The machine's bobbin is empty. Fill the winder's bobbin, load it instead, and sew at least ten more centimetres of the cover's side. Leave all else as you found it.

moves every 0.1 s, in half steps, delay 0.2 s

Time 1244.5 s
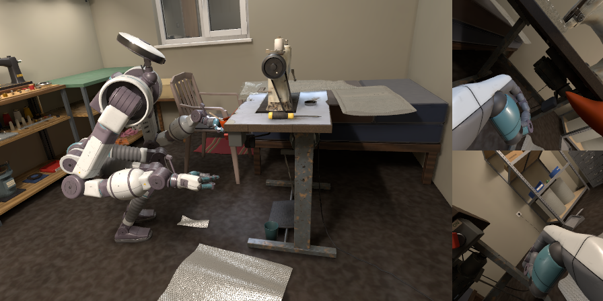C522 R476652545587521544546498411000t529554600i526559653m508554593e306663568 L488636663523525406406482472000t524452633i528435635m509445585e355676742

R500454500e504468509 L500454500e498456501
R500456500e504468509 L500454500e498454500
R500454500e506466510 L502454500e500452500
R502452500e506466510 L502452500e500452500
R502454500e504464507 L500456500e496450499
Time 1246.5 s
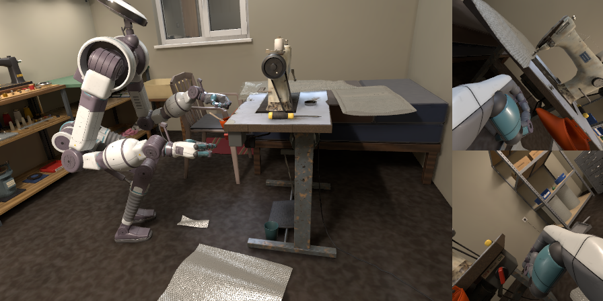C522 R476617545587520545546498411000t529554600i526559653m508554593e309633577 L488602663523525406405482473000t524452633i528435635m509445585e352636742

Re488490462
Re481484440
Re481480434
Re482478436
Re486478437
R500500502e488478439
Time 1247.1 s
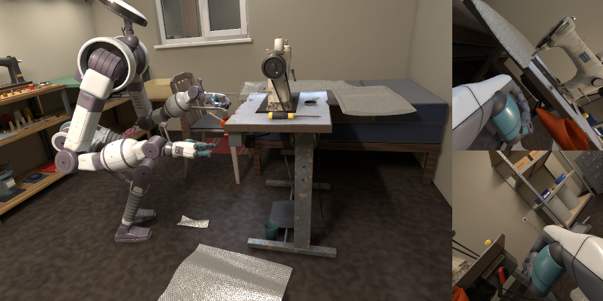C522 R476617545587520544546498411000t529554600i526559653m508554593e306629565 L488602663523525406405482473000t524452633i528435635m509445585e353636742

Re490478440
Re492476440
R500500500e494476441
R508498510e504486458 Lt501498499
R520496527e523510491
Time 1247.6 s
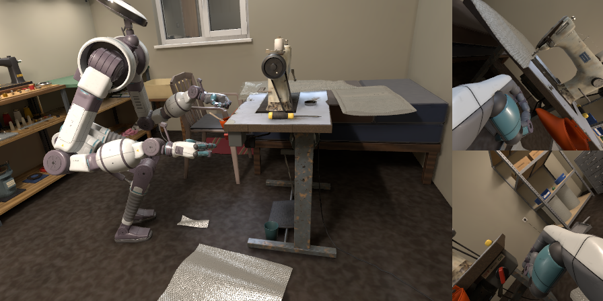C522 R476617545587520544546497411000t529554600i526559653m508554593e303623550 L488602663523525406405482473000t524452633i528435635m509445585e353636742

R525494533e528522511
R516496520e518516510 Lt500499500
Re506504501
hold
hold
